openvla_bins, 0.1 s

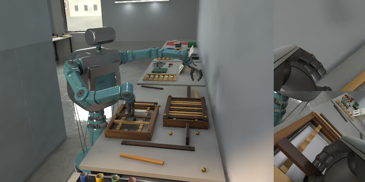R -38 146 1444, 5 94 33, 19 -33 92, 17, tips 15 30 124, 23 63 125, 6 62 126. L 480 -96 1907, 4 95 32, -99 -2 16, 26, tips 15 -26 125, 24 -67 125, 7 -67 125. Base. Camera 686, -4 -94 -33

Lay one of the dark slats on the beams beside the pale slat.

128 131 128 126 129 124 7 128 128 128 128 128 128 128 128 128 128 128 128 128 128 128 69 128 128 128 128 128 128 128 128 128 128 128 128
